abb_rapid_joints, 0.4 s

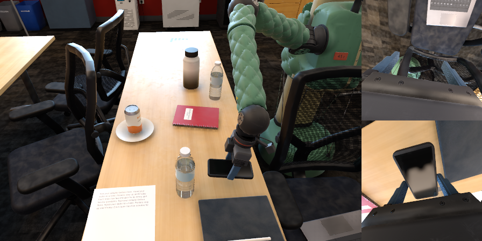R joints -42 130 13 75 117 -67 -81, 810 -752 85, -1 -21 -98, 99 -11 1, 75. L joints 95 17 -82 99 96 -98 83, 706 -127 146, 0 0 -100, 0 -100 0, 110. Torso joints 423. Camera 1356 -933 737, -78 2 -63, 3 100 -1
T_ROB_R: MoveAbsJ [-42.1,129.9,13.4,75.5,116.6,-67.5,-81.2], vmax, fine, tool0;
T_ROB_R: g_MoveTo 75.3;
T_ROB_L: MoveAbsJ [95.4,16.6,-82.4,98.5,96.1,-98.0,82.7], vmax, fine, tool0;
T_ROB_L: g_MoveTo 110.0;
Set_torso [423.0];

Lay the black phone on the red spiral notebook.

T_ROB_R: MoveAbsJ [-26.3,123.4,2.6,89.4,109.9,-68.2,-76.1], vmax, fine, tool0;
T_ROB_R: g_MoveTo 62.0;
T_ROB_L: MoveAbsJ [95.4,16.6,-82.4,98.4,96.1,-98.1,82.6], vmax, fine, tool0;
Set_torso [421.8];
